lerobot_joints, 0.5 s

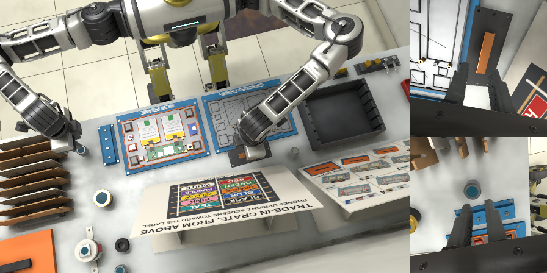R joints 107 88 -90 122 -81 104 -55, 318 -377 86, 0 0 -100, -100 1 0, 18. L joints 111 27 -110 96 -72 79 -26, 449 93 45, 0 0 -100, 100 -1 0, 27. Torso joints 232. Base. Camera 668 -67 989, -29 5 -96, 25 97 -2
{"right_j1.pos": 106.9, "right_j2.pos": 88.2, "right_j3.pos": -90.0, "right_j4.pos": 121.9, "right_j5.pos": -80.6, "right_j6.pos": 104.1, "right_j7.pos": -54.7, "right_grip.pos": 17, "left_j1.pos": 110.8, "left_j2.pos": 27.0, "left_j3.pos": -109.6, "left_j4.pos": 96.2, "left_j5.pos": -72.4, "left_j6.pos": 78.5, "left_j7.pos": -26.2, "left_grip.pos": 25, "t1.pos": 231.5, "forward.pos": 0.0, "left.pos": 0.0, "turn_left.pos": 0.0}

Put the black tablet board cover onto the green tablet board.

{"right_j1.pos": 106.9, "right_j2.pos": 88.2, "right_j3.pos": -90.0, "right_j4.pos": 121.9, "right_j5.pos": -80.6, "right_j6.pos": 104.1, "right_j7.pos": -54.7, "right_grip.pos": 17, "left_j1.pos": 107.2, "left_j2.pos": 26.1, "left_j3.pos": -109.9, "left_j4.pos": 88.8, "left_j5.pos": -69.0, "left_j6.pos": 81.4, "left_j7.pos": -31.4, "left_grip.pos": 25, "t1.pos": 231.5, "forward.pos": -0.1, "left.pos": 0.0, "turn_left.pos": 0.0}
